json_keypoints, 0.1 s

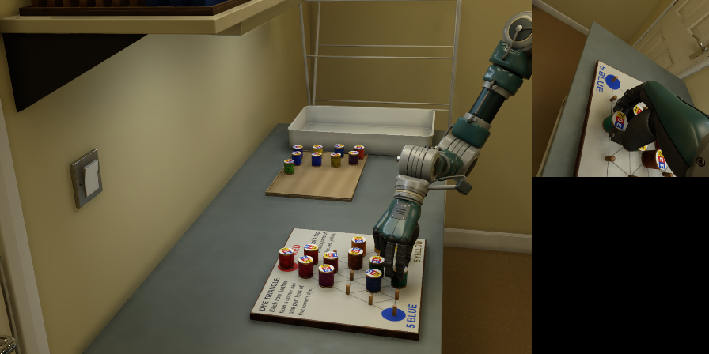R 626 -125 53, 5 1 -100, 97 22 5, 26, tips 14 26 124, 24 66 125, 6 68 125, -10 42 56, -22 42 51. Base. Camera 1589 512 708, -64 -68 -37, -72 69 -4
{"arm": {"points": [620.8, -125.6, 172.8, 604.2, -129.9, 51.9, 648.7, -120.0, 54.0], "thumb": [14.4, 26.4, 124.1], "index": [23.6, 66.4, 125.3], "middle": [6.1, 67.6, 125.2], "ring": [-10.5, 42.4, 55.9], "little": [-22.1, 41.9, 51.1]}, "base": [0.0, 0.0, 0.000]}

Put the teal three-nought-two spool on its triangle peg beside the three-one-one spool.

{"arm": {"points": [620.6, -126.0, 173.6, 603.0, -130.2, 52.7, 649.3, -120.5, 54.9], "thumb": [14.4, 25.5, 124.2], "index": [23.5, 68.0, 125.3], "middle": [6.0, 69.2, 125.3], "ring": [-10.2, 42.3, 55.8], "little": [-21.4, 41.1, 50.9]}, "base": [0.1, 0.1, 0.000]}
